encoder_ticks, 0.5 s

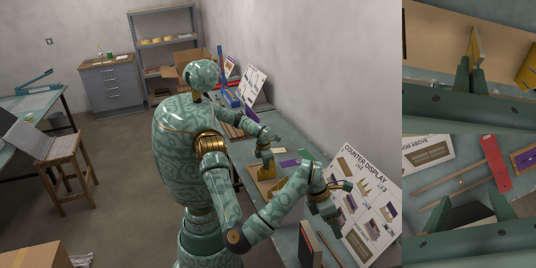R joints 1 59 29 122 105 -139 71, 381 -526 203, 30 -26 -92, -21 -96 21, 60. L joints 60 14 -76 112 101 -134 137, 367 7 72, 10 0 -99, 1 -100 0, 3. Torso joints 340. Base. Camera -50 -1082 933, 9 87 -48, 98 -17 -13
2061,2724,2376,3436,3237,461,2860,60,2735,2205,1188,3323,3200,527,3612,3,340,0,0,2048

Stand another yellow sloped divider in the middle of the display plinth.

2061,2724,2376,3436,3237,461,2860,60,2717,2205,1186,3318,3173,538,3597,0,340,0,0,2048
